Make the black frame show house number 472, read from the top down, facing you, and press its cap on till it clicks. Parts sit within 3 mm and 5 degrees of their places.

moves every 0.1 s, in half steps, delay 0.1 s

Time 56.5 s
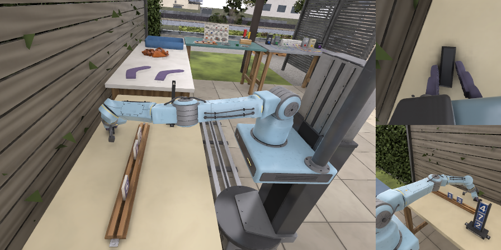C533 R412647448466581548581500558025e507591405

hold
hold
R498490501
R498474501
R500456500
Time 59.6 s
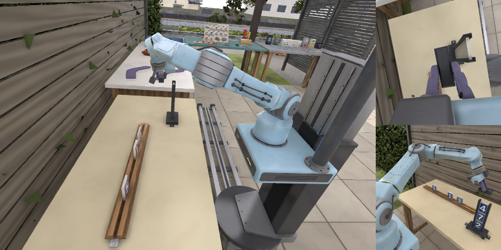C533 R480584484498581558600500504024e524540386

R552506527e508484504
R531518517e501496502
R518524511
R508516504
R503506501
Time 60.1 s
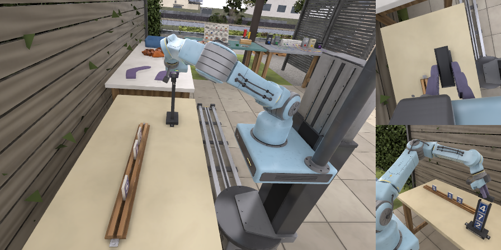C533 R489587488498581558600500503024e525538387

hold
hold
R500508500
R498518501501500502500
R498520501
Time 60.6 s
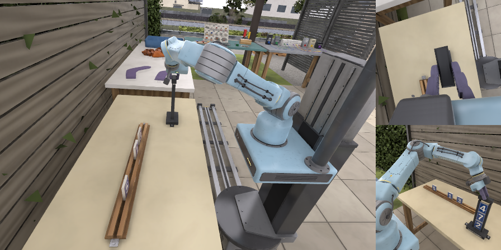C533 R488590488498581558600500503024e524539387

R500518500
R500518500
R500520500
R500522500498500501500
R500530500
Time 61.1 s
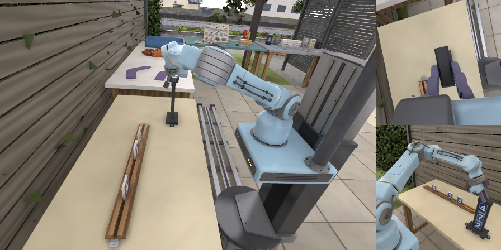C533 R489592488498580559600500504024e524541386

R498538501
R498544501
hold
hold
R502520499
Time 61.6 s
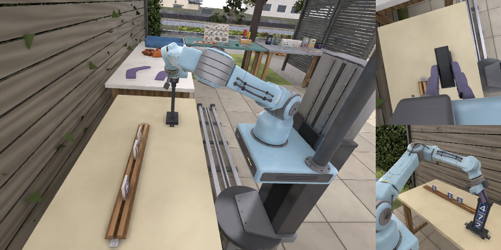C533 R488593488498580561600500504024e524542386

R502500499492504503512
R504496499
R504496499496502501500
hold
R504494499
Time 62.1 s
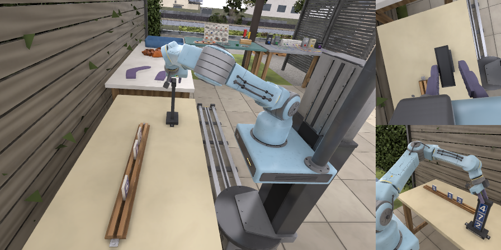C533 R488592488498581558600501503036e524540387

R504476501
R510456499500502500536e509484497
R530440488e526472483
R548442473e543460470
R563452468e550458461
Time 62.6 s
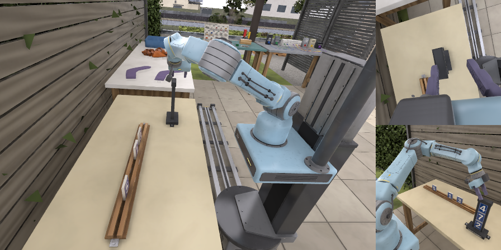C533 R496580484498581558600501503071e530534383

R567462468e551464459
R555474475
R536484483
R518492492
hold
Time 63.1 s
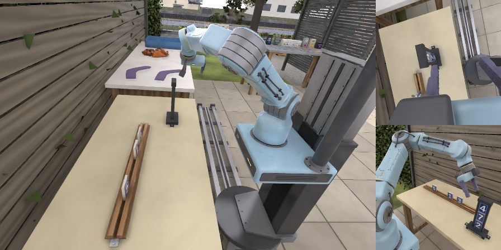C533 R507575479498581558600501503072e540527376

hold
hold
hold
hold
hold
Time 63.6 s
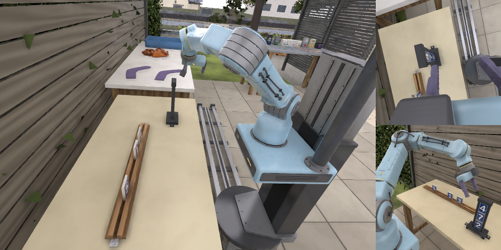C533 R507575479498581558600501502072e539527376

hold
hold
hold
hold
hold
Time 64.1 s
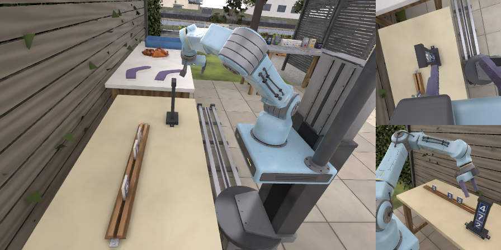C533 R507575479498581558600501502072e539527376

done
